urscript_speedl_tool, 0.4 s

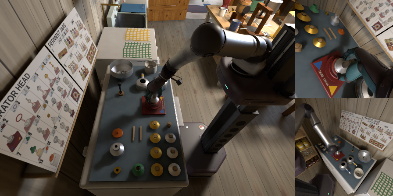R 70 709 593, -1 100 -2, -87 -1 -49, 55, tips 15 12 124, 24 82 125, 6 82 125, -10 40 64, -21 40 58. Base. Camera 801, 3 77 64, 100 -4 0

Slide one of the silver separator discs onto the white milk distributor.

speedl(in_tool([0.001, 0.000, -0.005, 0.00, 0.00, 0.00]), a=5)
rq_move(102)
set_thumb([0.000, -0.009, 0.000])
set_index([0.000, 0.006, 0.000])
set_middle([0.000, 0.006, 0.002])
set_ring([0.000, 0.000, 0.000])
set_little([0.000, 0.000, 0.000])
set_base([0.000, 0.000, 0.000])
